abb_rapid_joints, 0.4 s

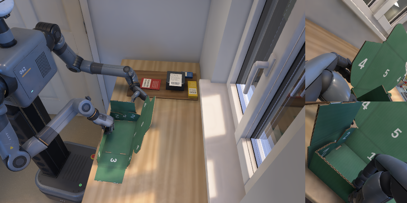R joints 11 25 -60 119 -3 -83 55, 403 3 878, -11 -3 -99, 97 23 -11, 0, tips 16 35 124, 24 49 124, 6 48 122, -12 46 120. L joints -2 22 0 97 90 -56 18, 535 156 922, -4 -98 -19, -99 1 17, 57, tips 17 -16 123, 28 -95 126, 6 -83 124, -16 -84 121. Torso joints 740. Base. Camera 818 -641 1896, -16 65 -74, 97 24 0
T_ROB_R: MoveAbsJ [11.5,25.4,-60.3,118.9,-2.6,-83.1,55.0], vmax, fine, tool0;
T_ROB_R: g_MoveTo 0.0;
T_ROB_R: Set_thumb [16.2,34.9,123.8];
T_ROB_R: Set_index [23.6,48.7,124.4];
T_ROB_R: Set_middle [5.6,48.3,122.4];
T_ROB_R: Set_ring [-12.5,46.0,119.6];
T_ROB_L: MoveAbsJ [-1.7,21.6,0.0,97.3,90.1,-55.7,18.1], vmax, fine, tool0;
T_ROB_L: g_MoveTo 56.9;
T_ROB_L: Set_thumb [17.0,-15.8,123.2];
T_ROB_L: Set_index [28.0,-95.2,125.6];
T_ROB_L: Set_middle [5.6,-83.2,124.5];
T_ROB_L: Set_ring [-15.9,-83.9,121.4];
Set_torso [740.1];
Set_base [0.0,0.0,0.0];

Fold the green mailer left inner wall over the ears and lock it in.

T_ROB_R: MoveAbsJ [11.6,25.4,-60.4,117.6,-2.3,-82.2,54.9], vmax, fine, tool0;
T_ROB_R: Set_thumb [20.2,66.0,110.1];
T_ROB_R: Set_index [21.8,32.2,117.2];
T_ROB_R: Set_middle [5.6,45.3,120.7];
T_ROB_R: Set_ring [-12.5,44.4,118.9];
T_ROB_L: MoveAbsJ [-4.0,19.9,1.1,99.3,91.6,-54.4,13.1], vmax, fine, tool0;
T_ROB_L: g_MoveTo 8.6;
T_ROB_L: Set_thumb [19.0,-46.0,116.6];
T_ROB_L: Set_index [25.8,-72.4,124.5];
T_ROB_L: Set_middle [5.6,-65.8,122.1];
T_ROB_L: Set_ring [-15.4,-77.3,121.4];
